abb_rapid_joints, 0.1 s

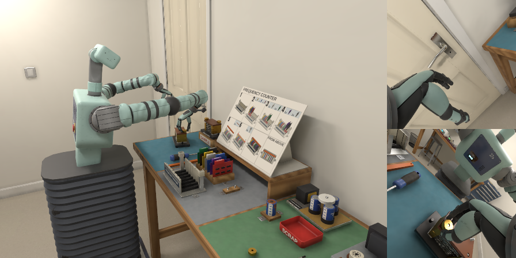R joints 102 13 -83 34 -105 139 0, 514 6 94, 0 0 -100, -99 14 0, 21, tips 13 22 105, 18 57 106, 3 54 106. L joints 47 82 -23 97 95 -81 49, 562 416 147, 0 0 -100, -100 0 0, 66, tips 13 0 104, 18 -78 105, 3 -79 106. Torso joints 212. Base. Camera -76 -1472 658, 38 86 -33, 91 -41 -2
T_ROB_R: MoveAbsJ [102.1,12.9,-83.3,34.5,-105.2,139.2,0.0], vmax, fine, tool0;
T_ROB_R: g_MoveTo 20.5;
T_ROB_R: Set_thumb [12.6,22.4,104.8];
T_ROB_R: Set_index [17.7,56.5,105.7];
T_ROB_R: Set_middle [3.2,54.4,105.9];
T_ROB_L: MoveAbsJ [47.2,81.6,-23.2,96.9,95.4,-81.4,49.0], vmax, fine, tool0;
T_ROB_L: g_MoveTo 65.8;
T_ROB_L: Set_thumb [12.6,-0.2,104.3];
T_ROB_L: Set_index [17.9,-78.5,105.4];
T_ROB_L: Set_middle [3.3,-78.6,105.5];
Set_torso [211.8];
Set_base [0.0,0.0,0.0];

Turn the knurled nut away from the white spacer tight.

T_ROB_R: MoveAbsJ [102.2,12.3,-83.8,33.4,-105.3,139.5,-0.9], vmax, fine, tool0;
T_ROB_R: g_MoveTo 4.3;
T_ROB_R: Set_thumb [14.1,34.3,101.2];
T_ROB_R: Set_index [17.7,46.5,102.7];
T_ROB_R: Set_middle [3.2,51.0,103.9];
T_ROB_L: MoveAbsJ [47.3,81.5,-23.3,96.8,95.3,-81.4,49.0], vmax, fine, tool0;
T_ROB_L: Set_thumb [12.6,-0.4,104.3];
T_ROB_L: Set_index [17.8,-77.9,105.3];
T_ROB_L: Set_middle [3.4,-78.3,105.5];
Set_base [-0.1,-0.2,0.0];
